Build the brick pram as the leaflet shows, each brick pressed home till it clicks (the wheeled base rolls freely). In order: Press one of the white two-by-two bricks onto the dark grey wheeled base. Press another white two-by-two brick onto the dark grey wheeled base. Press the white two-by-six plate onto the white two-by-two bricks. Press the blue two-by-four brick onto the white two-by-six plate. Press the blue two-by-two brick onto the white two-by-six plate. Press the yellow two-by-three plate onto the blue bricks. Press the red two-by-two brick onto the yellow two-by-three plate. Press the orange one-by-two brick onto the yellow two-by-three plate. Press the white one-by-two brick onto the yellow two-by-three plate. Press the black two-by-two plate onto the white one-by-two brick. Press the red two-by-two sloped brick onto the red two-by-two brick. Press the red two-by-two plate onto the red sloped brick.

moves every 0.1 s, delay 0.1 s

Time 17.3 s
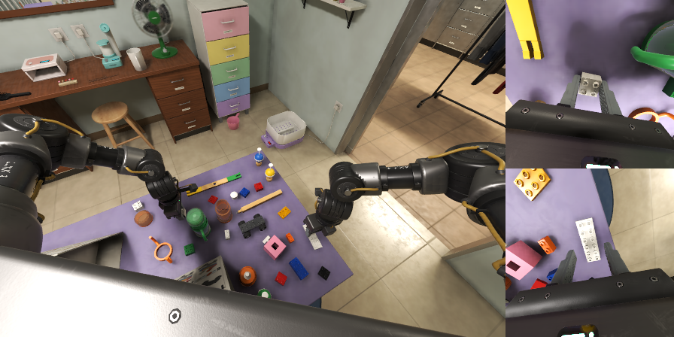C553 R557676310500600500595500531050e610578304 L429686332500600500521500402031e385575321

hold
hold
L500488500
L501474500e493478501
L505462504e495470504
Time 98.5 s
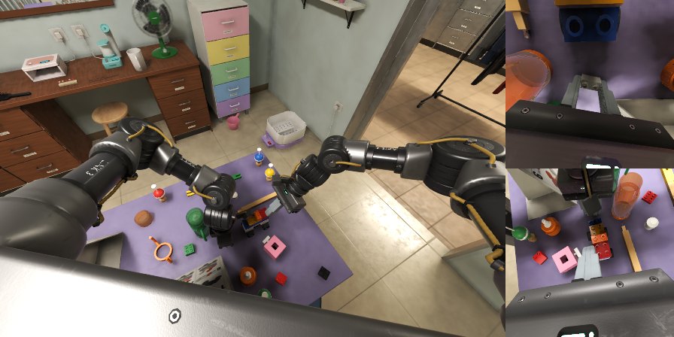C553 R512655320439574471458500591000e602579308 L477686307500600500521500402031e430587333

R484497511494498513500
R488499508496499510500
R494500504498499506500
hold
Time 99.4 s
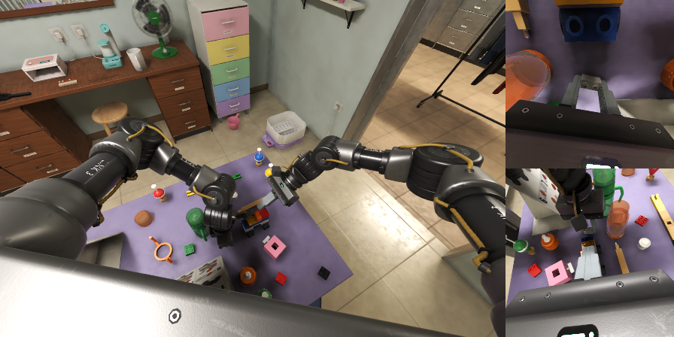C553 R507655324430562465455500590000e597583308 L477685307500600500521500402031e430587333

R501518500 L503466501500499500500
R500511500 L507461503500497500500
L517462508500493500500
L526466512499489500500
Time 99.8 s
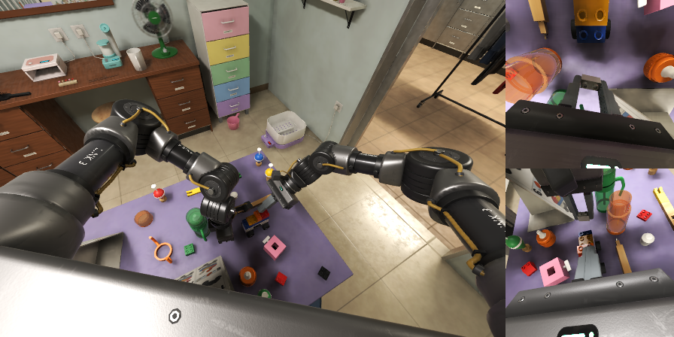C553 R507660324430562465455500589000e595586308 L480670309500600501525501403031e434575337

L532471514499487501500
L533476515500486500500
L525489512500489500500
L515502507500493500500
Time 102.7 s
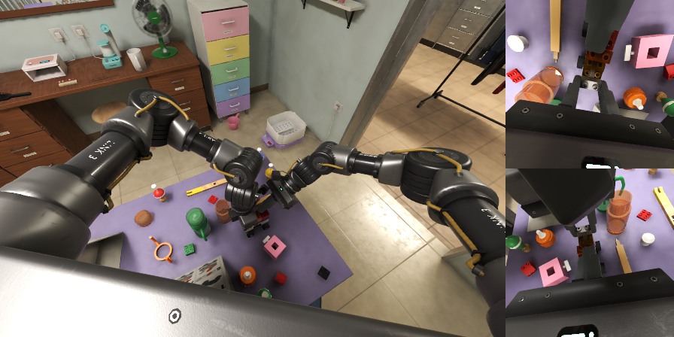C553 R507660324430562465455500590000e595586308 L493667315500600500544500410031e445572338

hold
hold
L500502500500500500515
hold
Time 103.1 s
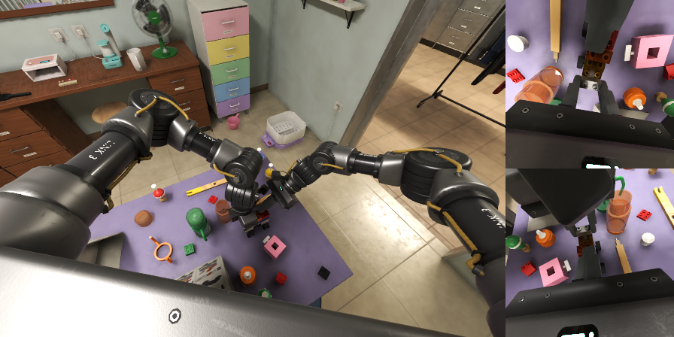C553 R507660324430562465455500590000e595586308 L494667315500600500544500410031e445572338

hold
hold
hold
hold
R500500500500501499523 L500499500
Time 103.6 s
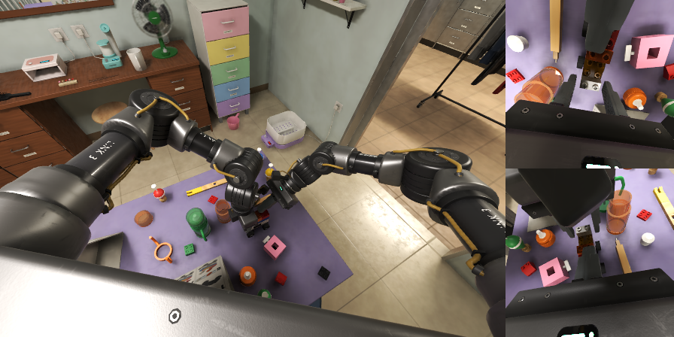C553 R507660324430562465455500590000e595586308 L494667315500600500544500410046e445572338

R500495501501504497500 L500490500500503500500
R501489502503507495540 L499480500500506500500
R504486500504511492540 L498474500500510500500
R508486497504514490530 L496474501500513500500
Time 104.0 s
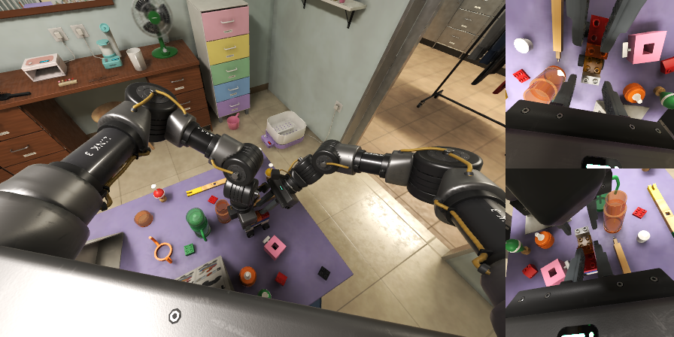C553 R507656324432568474464500593035e601583307 L493660315500600500537500407046e444566339

R516490492503515489500 L493484502500516500500
R524496488503515489500 L490495503500517500500
R529501486502515489500 L489500501499516500500
R530502485501515488500 L490500500500515500500e493490501
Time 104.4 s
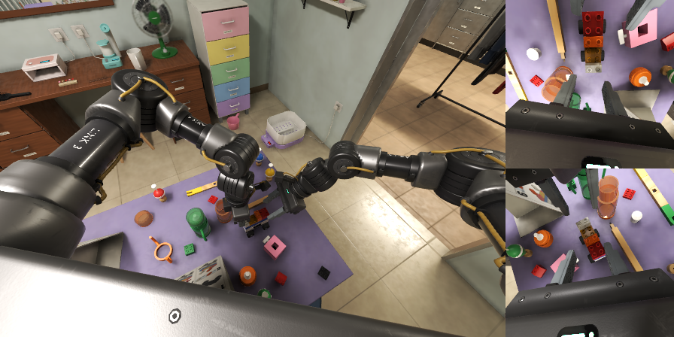C553 R516654320440579491485500599050e612580302 L490655316500600500514500401046e440562340

R530502484501515488500 L492499498500513500500
R530501483501514488500 L494499498500510500500
R530501482500514488500
R530501482499515488500
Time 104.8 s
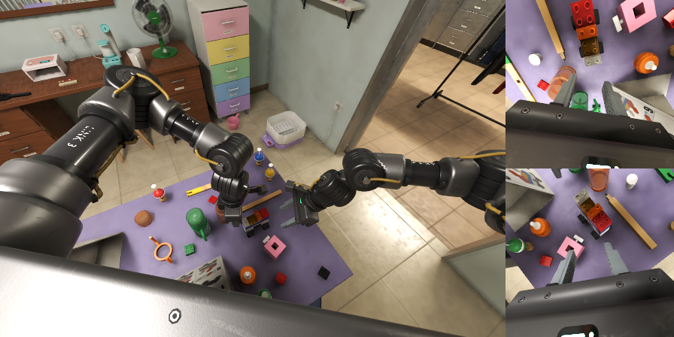C553 R529654313453588504506499600050e619577299 L487655315500600500500500400046e439561340

R531502482498515488500e506483501 L500501500
R531502482497515488500e503481504
R531503481496515488500
R530504480496515488500
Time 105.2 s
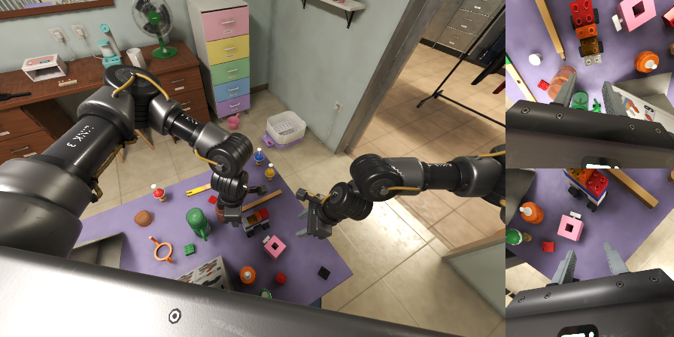C553 R542654305470595509528500596050e621572299 L487655315500600500500500400046e439560340

R528507477496515489500
R527512473495515489500
R525519468494515489500
R523525465494514489500
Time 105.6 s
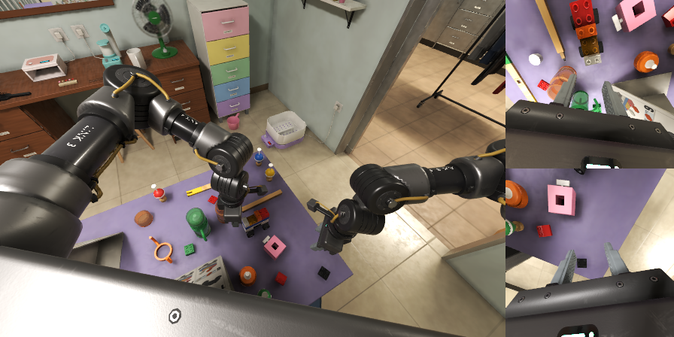C553 R553658294487599507548500588050e619572301 L487655315500600500500500400046e439560340

R520532463494514490500
R516536465494512491500
R511535475496508494500
R506530487498504497500e496518495
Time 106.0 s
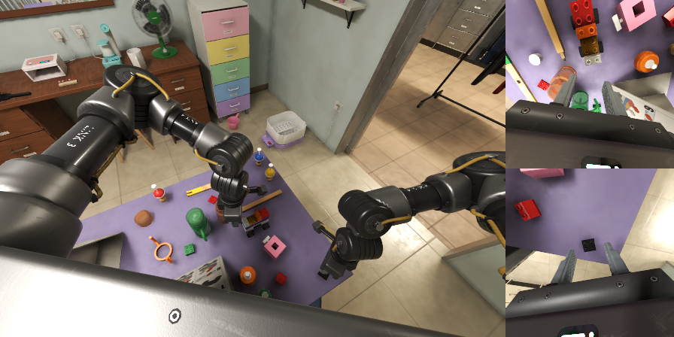C553 R560671281499600501562500579050e614583300 L487655315500600500500500400046e439560340

R502519495
hold
hold
R500501501
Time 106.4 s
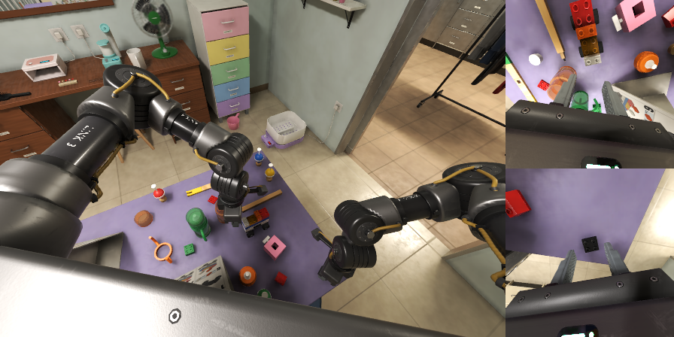C553 R560676280500600500563500578050e614586299 L487655315500600500500500400046e439560340

hold
hold
R501511500 L500500501500496502460
R501520500 L499499501500492505460
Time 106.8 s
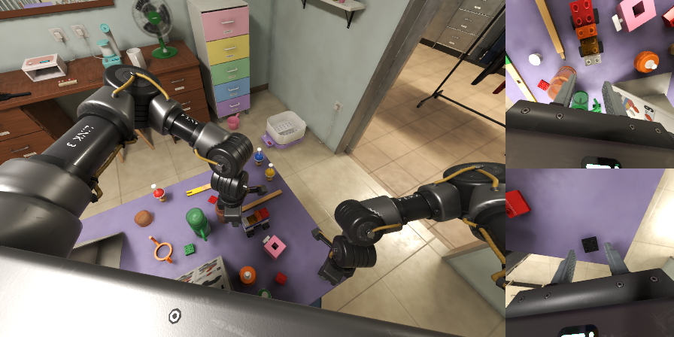C553 R561678280500600500563500578050e615587298 L487654315498600500504500400043e440560340

R501525500 L499499503499488507460e518486500
R500523500 L500501506499485508464e520481500
R500518499 L500501508499484509500e521485499
R500512500500500500460 L500502507498484509500e517493499
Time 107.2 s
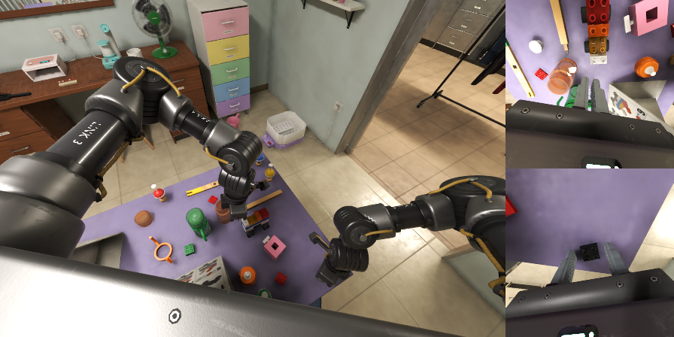C553 R560686280500600500563500578050e615593294 L487654317488599497522500402003e447556340

R500506501500500500460e501499500 L499501507497483508500e513495499
R500502500500500500460 L499501506497483508500e514492499
L500501506497484508500e516488498
R500503499500500500465 L500503505496484508500e514494499
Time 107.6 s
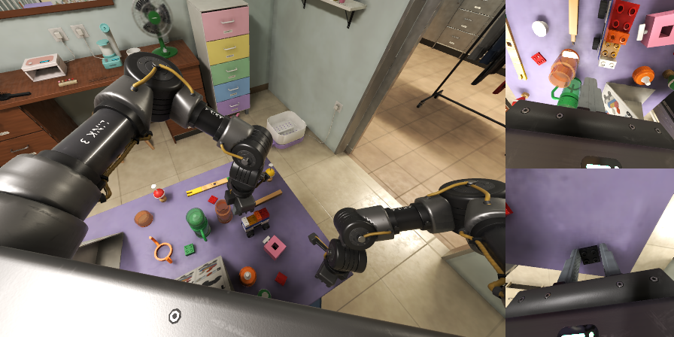C553 R561687280501600500563500578031e615594294 L487655320478597489544500410000e454554339

L501501506495484508500
L501501506495483508500
L501501506495483507500
L502502504494484506500e508497498
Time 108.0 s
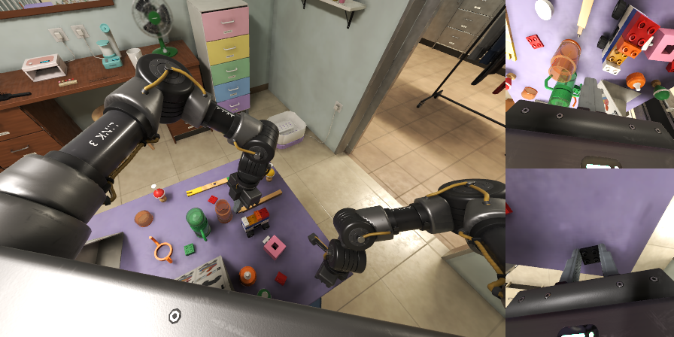C553 R560687280500600500563500578031e615594294 L487654322472593476564500423000e457556338

L502501504494484506500e511494499
L503500504494484506500e509499499
L504501503493484506500e507504497
L503502502492484505500
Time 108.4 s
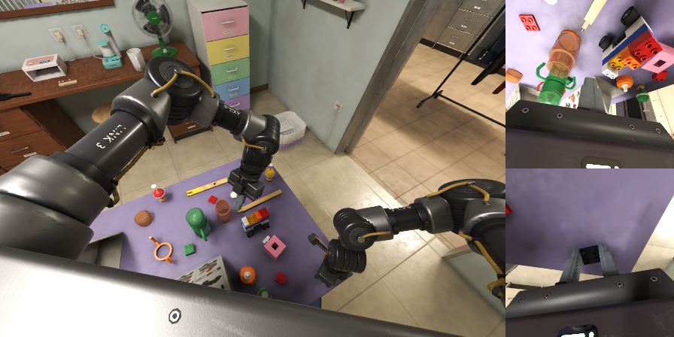C553 R560687280500600500563500578031e615594294 L488655324471588461580500440000e461557337

L504501502492484505500
L505500501492483505500e505504497
L507500500493484504500e506500498
L507500501492484503500
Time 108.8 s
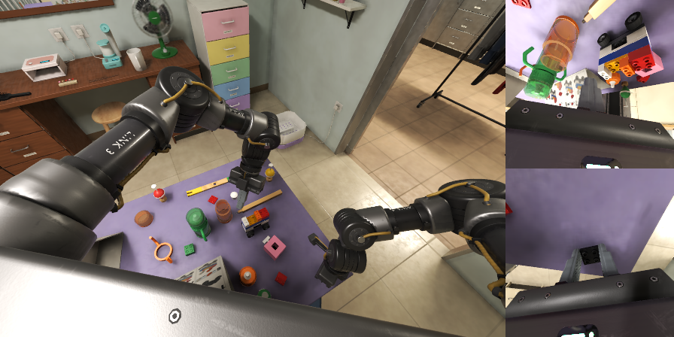C553 R560687280500600500563500578031e615594294 L490654324477580445592500461000e464560336

L507501500492484503500
L507501500491483502500
L508501499491483502500
L508500499491484501500
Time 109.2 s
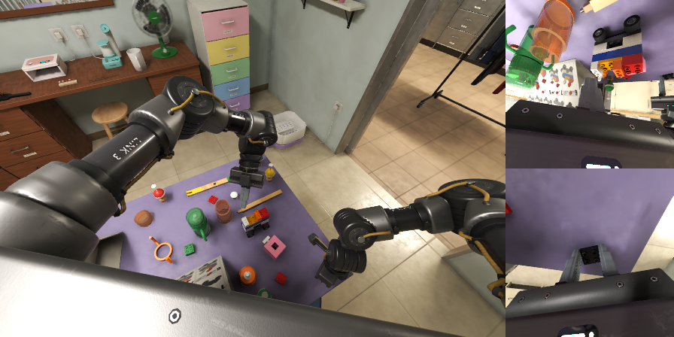C553 R560687280500600500563500578031e615594294 L494654324491571430599500487000e465566335

L509500498491484501500
L510500498491483500500
L510500498491484500500e487507502
L510500498491484499500e482505504
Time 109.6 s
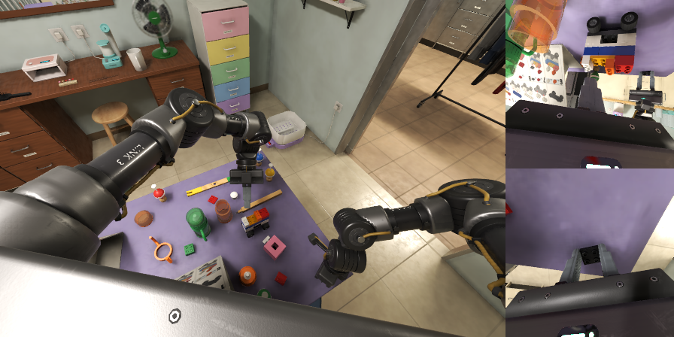C553 R560687280500600500563500578031e615594294 L497653323506563422600500507000e462571335

L511500497491483499500
L512500497492483498500
L512500498492483498500
L511499499492484497500
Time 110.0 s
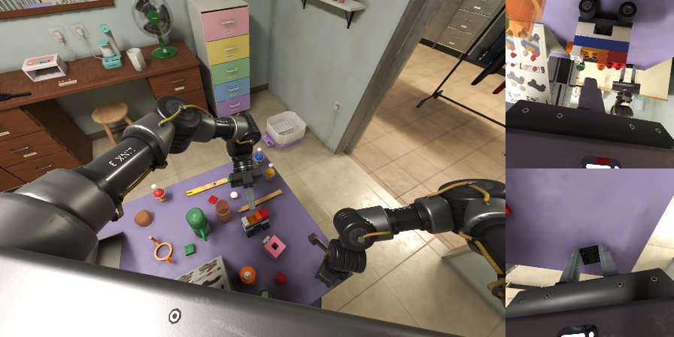C553 R560687280500600500563500578031e615594294 L502653322526553419595500530000e453577336

L509500500493487497500
L506500500495490497500
L504501500
L502501501499498499500
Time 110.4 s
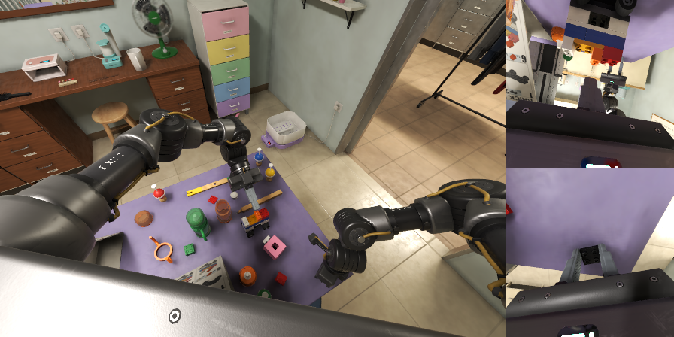C553 R560687280500600500563500578031e615594294 L505652321539546420590500544000e446583335

hold
hold
hold
R500495500500505500500 L500511500
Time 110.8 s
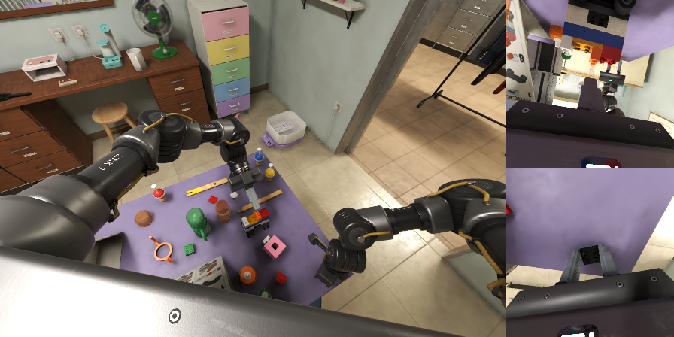C553 R560687280500600500563500578031e615594294 L505652322540545420590500544000e446583335

R500488500500510500500 L500520500500500501500
R501481501500514500500 L501519500
R500477500500516500500 L501511500
R500476499500518500500 L500505500
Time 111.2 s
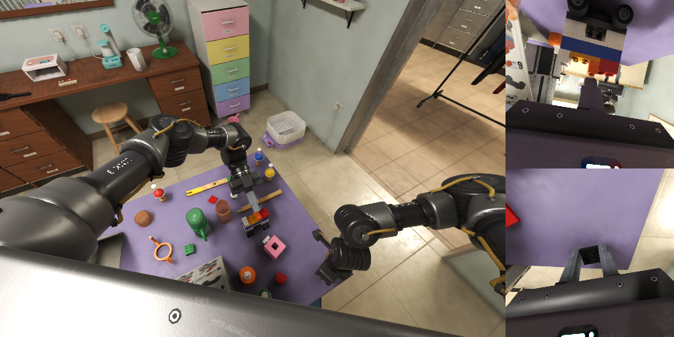C553 R560678280500600500578500563031e615589296 L505658321539545420590500544000e451586333

R498476500500519500500
R496478500500519500500e489474519 L499502501500499500500
R494481500499518500500e482470522
R490485499499518500500e479476521
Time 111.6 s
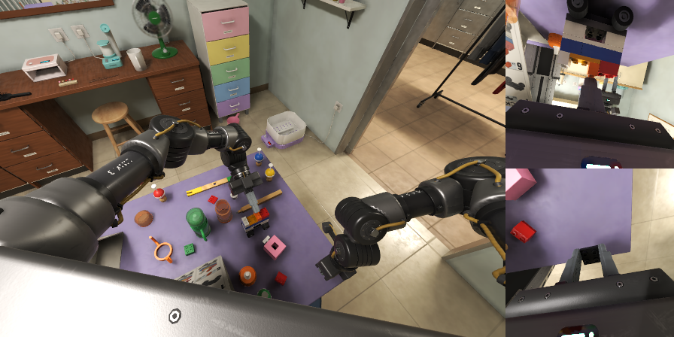C553 R559670280500600500590500543031e611581302 L505658322540545420589500545000e450586333

R487489498499519500500e478484517
R483493498500519500500e471490516
R480495498500519500500e466486519
R477498498500518500500e460486519
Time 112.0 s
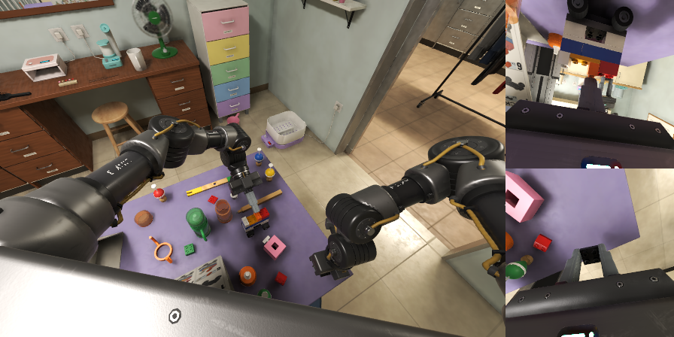C553 R552666279500600500599500517031e601577309 L505658321540545420589500545000e450586333

R475499498500518500500e460489517
R474500497499519500500
R475500498500519500500
R475500501500519500500
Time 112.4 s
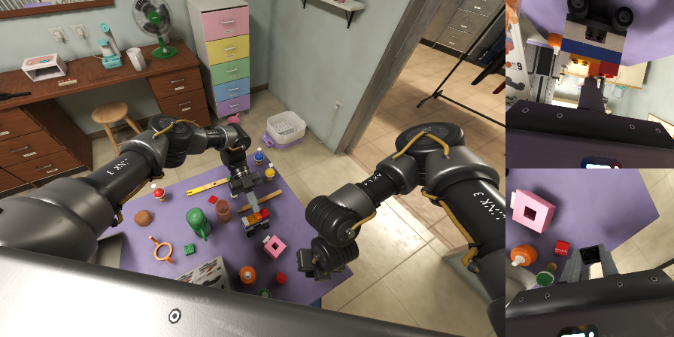C553 R542665278500600500600500490031e586575314 L505658321540545420589500545000e450586333

R474500502500518500500
R473499505500518500500
R472497508500518500500
R472496513500519500500
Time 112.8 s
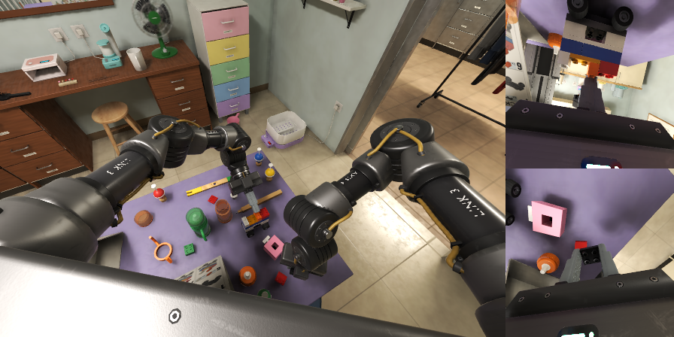C553 R531664280500600500594500465031e574574316 L505658321540545420589500545000e450586333

R471495517500519500500
R470494524500519501500e481480504
R469492530500518501500e478469505
R467491534500518500500e479470505
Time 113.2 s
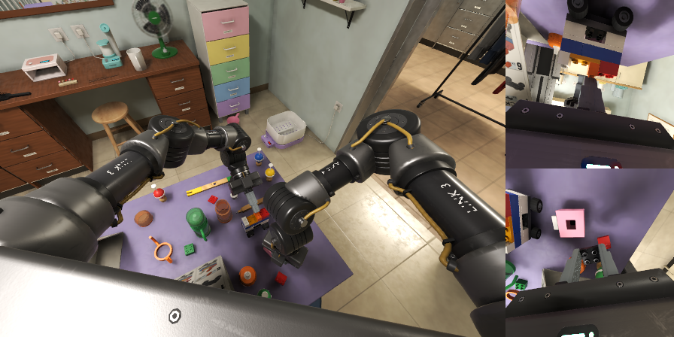C553 R519661289500600500581500441031e565567318 L505658321540545420589500545000e450586333

R467491535500518500500e480479502
R467490536500519500500
R468490536500519501500
R468490536501518501500
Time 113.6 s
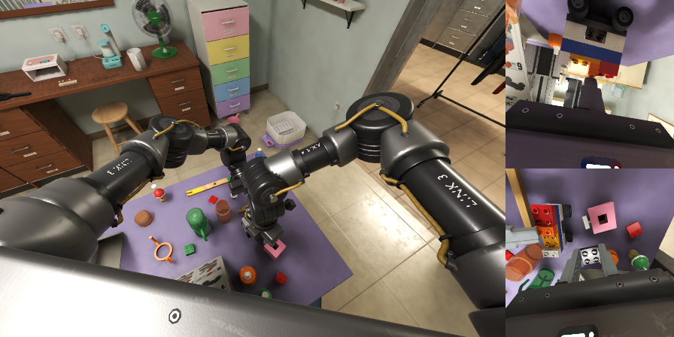C553 R503656306500600499559500420031e557562318 L505658321540545420589500545000e450586333

R470492534501517500500
R476501526501513500500
R484509516500509500500
R493509508
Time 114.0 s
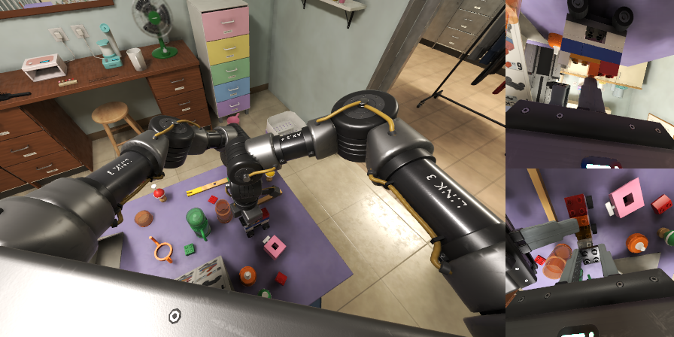C553 R495657315500600499545499411031e550562317 L505658321540545420589500545000e450586333

hold
hold
R500502500
hold
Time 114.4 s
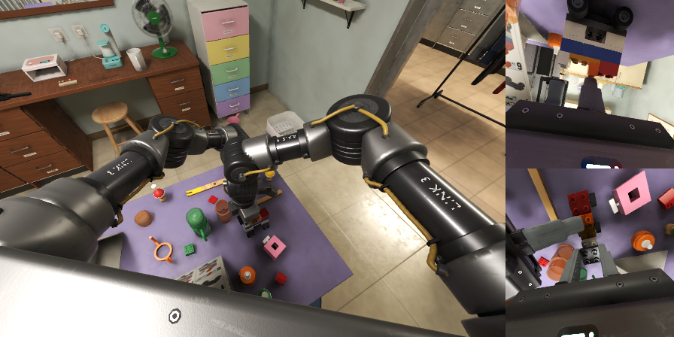C553 R494657316500600500545500411031e549562317 L505658321540545420589500545000e450586333

hold
R500507500
R501513500
R501513500
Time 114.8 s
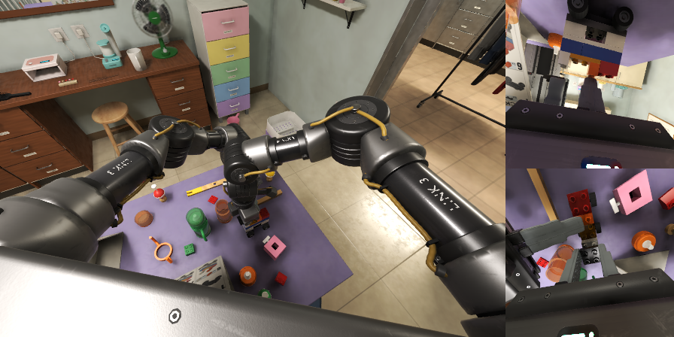C553 R494659316500600500545500411031e548564317 L505658321540545420589500545000e450586333

R500509500
hold
hold
hold
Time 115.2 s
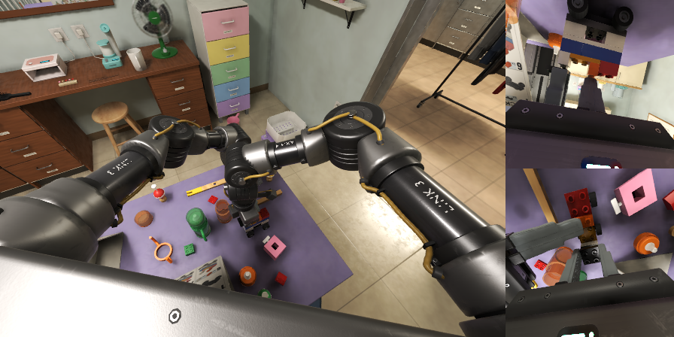C553 R495661316500600500545500411031e548566317 L505658321540545420589500545000e450586333

hold
R501502499501501500500
R501503499
R500504500500500500500
R500505501
